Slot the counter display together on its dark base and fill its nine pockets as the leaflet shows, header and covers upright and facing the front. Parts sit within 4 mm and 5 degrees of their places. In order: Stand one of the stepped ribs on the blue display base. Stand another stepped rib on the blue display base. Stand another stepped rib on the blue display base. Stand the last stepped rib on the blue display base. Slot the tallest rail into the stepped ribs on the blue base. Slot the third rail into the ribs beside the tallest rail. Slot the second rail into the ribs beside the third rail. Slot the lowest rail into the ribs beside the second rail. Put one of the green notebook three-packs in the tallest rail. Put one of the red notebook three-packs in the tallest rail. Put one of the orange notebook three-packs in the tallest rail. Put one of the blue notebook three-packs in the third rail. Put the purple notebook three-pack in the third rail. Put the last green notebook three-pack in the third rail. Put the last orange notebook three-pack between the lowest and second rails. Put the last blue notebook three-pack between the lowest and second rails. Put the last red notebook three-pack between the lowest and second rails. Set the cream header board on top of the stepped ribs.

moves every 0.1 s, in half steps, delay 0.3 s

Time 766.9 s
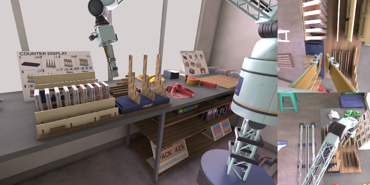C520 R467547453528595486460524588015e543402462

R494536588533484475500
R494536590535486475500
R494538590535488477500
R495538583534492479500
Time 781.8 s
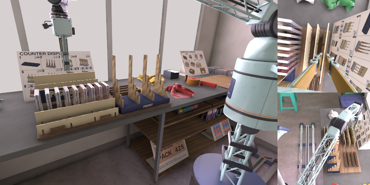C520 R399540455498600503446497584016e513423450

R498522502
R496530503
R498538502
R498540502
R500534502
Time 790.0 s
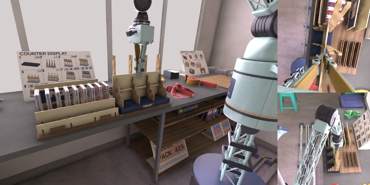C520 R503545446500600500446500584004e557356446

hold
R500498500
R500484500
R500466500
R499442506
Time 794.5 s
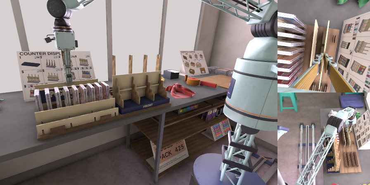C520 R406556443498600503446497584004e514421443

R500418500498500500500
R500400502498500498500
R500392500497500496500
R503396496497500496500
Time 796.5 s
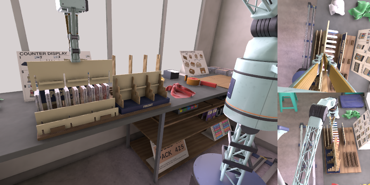C520 R438520398498600501446498584004e540378419

R590498553
R591498560
R591498564
R591500564
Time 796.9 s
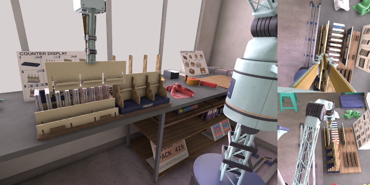C520 R455520399498600500446499584004e550366420

R591500564
R591500562
R593500562
R591500564
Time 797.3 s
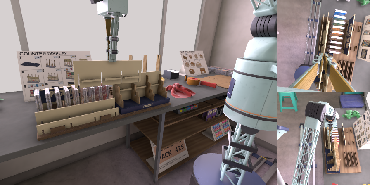C520 R474520412497600499446499584004e560354428

R591500562
R585502561
R562506556
R537512552
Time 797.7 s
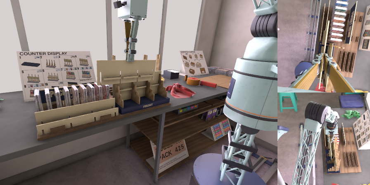C520 R493520426497600499446499584004e570345435

R513514539
R501512524
R497506510
hold
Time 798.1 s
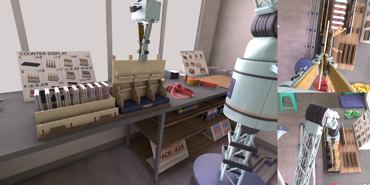C520 R506522438498600499446500584004e576341442

hold
hold
R496508503
R496518503
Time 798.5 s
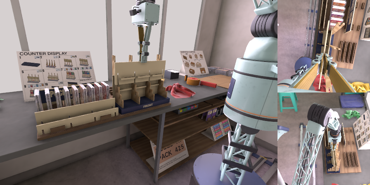C520 R506523441500600500446500584004e574342443

R496532503
R498542502
R498548500
R498550500
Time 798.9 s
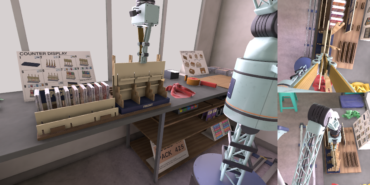C520 R506525441500600500446500584004e573343443

R500550500
R500548500502500502500
R502538500509500505500
R502526500515500510500
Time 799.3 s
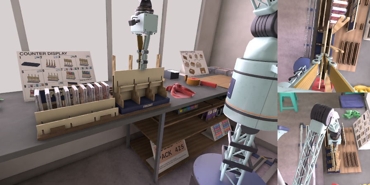C520 R506535441500600500446500584004e566349443

R504518497520500511500
R501512496517500510500
R501510496517500508500
R500510500517500508500
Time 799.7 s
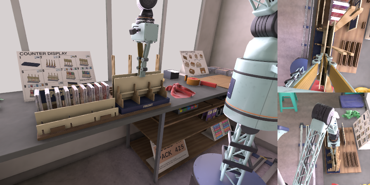C520 R506543441497600505446494584004e560353440

R500512498517500510500
R500514498515500510500
R500514498517500510500
R500514498515500506500
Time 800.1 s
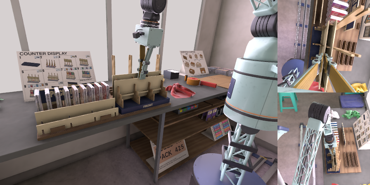C520 R506546441490598516447482583004e560354433

R500510498511500507500
R500506500506500503500
hold
hold
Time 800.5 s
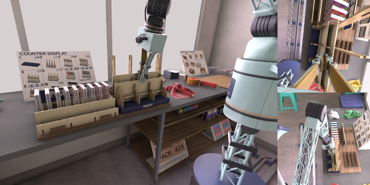C520 R506549440484595525448470580005e558357426

R498506502500500500510
R498506502500500500505
hold
hold
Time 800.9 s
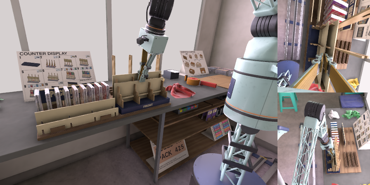C520 R507549440482595527449467580005e558357424

R502492498
R503480494
R506460485500500500505
R505440475
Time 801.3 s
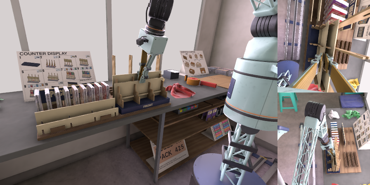C520 R506550440482595527449467580011e557358424

R489438463498500498500
R455464448496500497500
R423496434493500493497
R411516425491500491500
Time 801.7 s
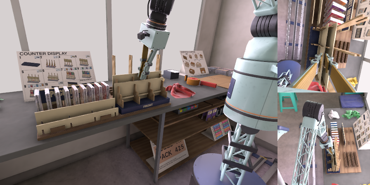C520 R507542437482594527449467579014e564352423

R415516423485500492500
R421518426481500490500
R424524427477500491500
R419532434479500491500
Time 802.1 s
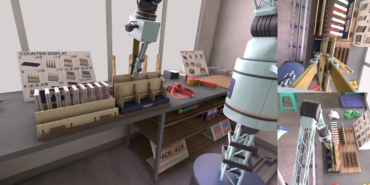C520 R495538424486596524448472581013e562354419

R410538443481498494500
R402542448483498496500
R399542451486500498500
R397538453488500500500
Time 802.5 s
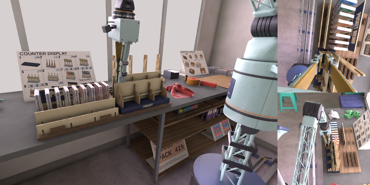C520 R479543409495599512447487584013e552365416

R397538455490500501500
R408534460492500501500
R421528464494500503500
R440522476495500505500
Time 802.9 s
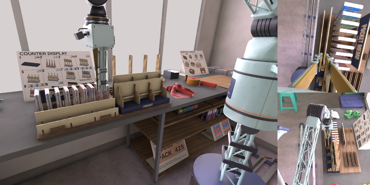C520 R458551398500600504446496584013e538381414

R462514487
R483506496
R494502501
hold
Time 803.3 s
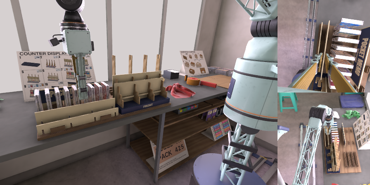C520 R442556390502600501446500584013e529397412

hold
hold
R500500500
R500504500
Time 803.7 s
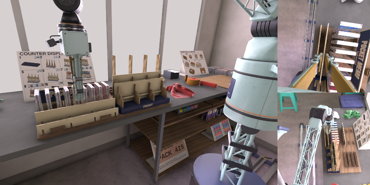C520 R440557390500600500446500584013e529398412

R500512500
R500524500
R500534500
R500534500
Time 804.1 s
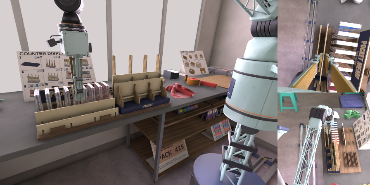C520 R440557390500600500446500584013e529397412

R500524500
R500512500500500500500
hold
hold
